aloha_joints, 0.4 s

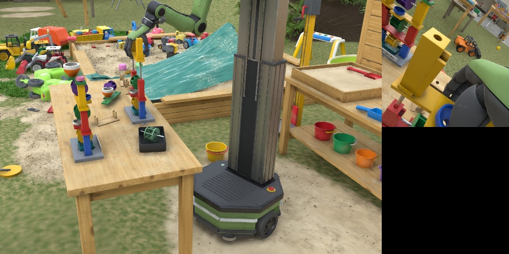R joints 3 12 114 -83 23, 485 -240 304, -1 2 -100, 94 -33 -2, 51, tips 16 11 124, 21 77 125, 4 76 125, -13 76 121. Torso joints 907. Base. Camera 1552 1247 776, -62 -66 -42, -73 68 1
[0.054, 0.215, 1.987, -1.445, 0.394, 0.53, 0.016, 0.011, 0.124, 0.021, 0.077, 0.125, 0.004, 0.076, 0.125, -0.013, 0.076, 0.121, 0.907, 0.000, 0.000, 0.000]

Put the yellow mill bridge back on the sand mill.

[0.053, 0.215, 1.989, -1.446, 0.394, 0.37, 0.015, 0.035, 0.121, 0.020, 0.064, 0.123, 0.004, 0.069, 0.123, -0.012, 0.073, 0.121, 0.863, 0.000, 0.000, 0.000]
